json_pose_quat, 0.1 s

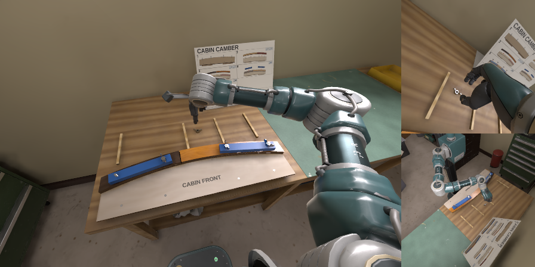R 590 -102 113, -1 2 -100, 100 -10 -1, 36, tips 15 21 124, 23 72 126, 6 72 125, -10 41 66, -22 39 59. Base. Head -13 50. Camera 129 -21 560, 63 -14 -76, -23 -97 0
{"arm": {"position": [0.590, -0.102, 0.113], "rotation": [0.009, -0.741, -0.671, -0.001], "gripper": 0.036, "thumb": [0.015, 0.021, 0.124], "index": [0.023, 0.072, 0.126], "middle": [0.006, 0.072, 0.125], "ring": [-0.010, 0.041, 0.066], "little": [-0.022, 0.039, 0.059]}, "base": [0.000, 0.000, 0.000], "head": [-0.228, 0.868]}

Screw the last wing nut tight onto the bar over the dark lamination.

{"arm": {"position": [0.602, -0.113, 0.072], "rotation": [0.005, -0.776, -0.630, 0.001], "gripper": 0.035, "thumb": [0.016, 0.022, 0.124], "ring": [-0.010, 0.040, 0.066]}}
